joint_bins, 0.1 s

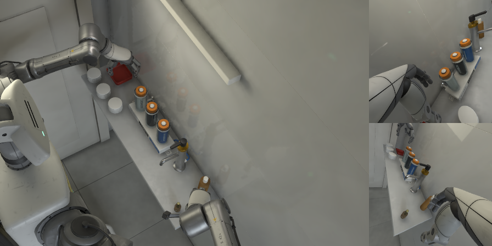R joints 69 76 -93 125 -133 33 -134, 464 -208 183, 0 0 -100, 76 65 0, 60, tips 12 13 134, 26 88 135, 7 89 135, -11 43 71. L joints 1 46 0 123 51 -77 1, 522 399 189, 0 0 -100, -90 43 0, 76, tips 11 -4 134, 25 -96 136, 7 -96 136, -10 -43 71. Torso joints 877. Base. Camera 81 -547 1600, 33 39 -86, 85 -53 8

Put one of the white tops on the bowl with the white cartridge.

128 128 128 128 128 128 128 147 128 128 128 128 128 128 128 128 128 128 128 128 124 125 130 129 116 128 138 201 128 128 128 128 128 128 128 128 128 128 128 128 128 128 128 128
